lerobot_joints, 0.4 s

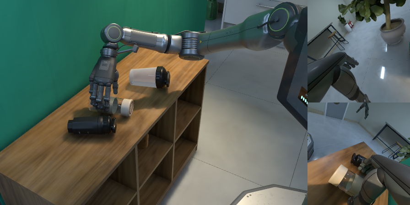R joints 24 53 81 84 -88 -57, 610 -513 707, 0 0 -100, 48 88 0, 94, tips 18 0 148, 25 112 149, 5 112 149, -15 113 145, -33 112 128. L joints 42 18 102 15 -105 15, 729 265 799, 0 0 -100, -100 0 0, 114, tips 18 13 147, 25 -124 148, 5 -125 149, -15 -125 145, -33 -123 122. Torso joints 541. Camera 703 493 1451, -20 -77 -61, -97 25 0
{"right_j1.pos": 24.3, "right_j2.pos": 53.0, "right_j3.pos": 81.2, "right_j4.pos": 83.7, "right_j5.pos": -88.3, "right_j6.pos": -56.6, "right_grip.pos": 83, "right_thumb_x.pos": 17.9, "right_thumb_y.pos": -0.4, "right_thumb_z.pos": 147.9, "right_index_x.pos": 24.9, "right_index_y.pos": 111.5, "right_index_z.pos": 149.0, "right_middle_x.pos": 4.9, "right_middle_y.pos": 111.8, "right_middle_z.pos": 149.1, "right_ring_x.pos": -14.7, "right_ring_y.pos": 112.7, "right_ring_z.pos": 144.6, "right_little_x.pos": -32.5, "right_little_y.pos": 111.8, "right_little_z.pos": 127.9, "left_j1.pos": 42.0, "left_j2.pos": 17.9, "left_j3.pos": 102.3, "left_j4.pos": 14.8, "left_j5.pos": -105.4, "left_j6.pos": 14.6, "left_grip.pos": 100, "left_thumb_x.pos": 17.9, "left_thumb_y.pos": 12.6, "left_thumb_z.pos": 147.0, "left_index_x.pos": 25.1, "left_index_y.pos": -124.1, "left_index_z.pos": 148.4, "left_middle_x.pos": 4.8, "left_middle_y.pos": -124.5, "left_middle_z.pos": 149.1, "left_ring_x.pos": -14.9, "left_ring_y.pos": -125.3, "left_ring_z.pos": 144.6, "left_little_x.pos": -33.4, "left_little_y.pos": -123.0, "left_little_z.pos": 122.4, "t1.pos": 541.1}

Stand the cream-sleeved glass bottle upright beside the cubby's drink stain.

{"right_j1.pos": 23.1, "right_j2.pos": 51.2, "right_j3.pos": 79.6, "right_j4.pos": 82.1, "right_j5.pos": -86.8, "right_j6.pos": -59.1, "right_grip.pos": 72, "right_thumb_x.pos": 18.0, "right_thumb_y.pos": 5.7, "right_thumb_z.pos": 147.9, "right_index_x.pos": 24.9, "right_index_y.pos": 104.3, "right_index_z.pos": 149.0, "right_middle_x.pos": 4.9, "right_middle_y.pos": 105.6, "right_middle_z.pos": 149.1, "right_ring_x.pos": -14.6, "right_ring_y.pos": 106.5, "right_ring_z.pos": 144.5, "right_little_x.pos": -32.5, "right_little_y.pos": 105.4, "right_little_z.pos": 129.9, "left_j1.pos": 42.0, "left_j2.pos": 17.9, "left_j3.pos": 102.3, "left_j4.pos": 14.8, "left_j5.pos": -105.4, "left_j6.pos": 14.5, "left_grip.pos": 100, "left_thumb_x.pos": 17.9, "left_thumb_y.pos": 12.6, "left_thumb_z.pos": 147.0, "left_index_x.pos": 25.1, "left_index_y.pos": -124.1, "left_index_z.pos": 148.4, "left_middle_x.pos": 4.8, "left_middle_y.pos": -124.5, "left_middle_z.pos": 149.1, "left_ring_x.pos": -14.9, "left_ring_y.pos": -125.3, "left_ring_z.pos": 144.6, "left_little_x.pos": -33.4, "left_little_y.pos": -123.0, "left_little_z.pos": 122.4, "t1.pos": 541.1}
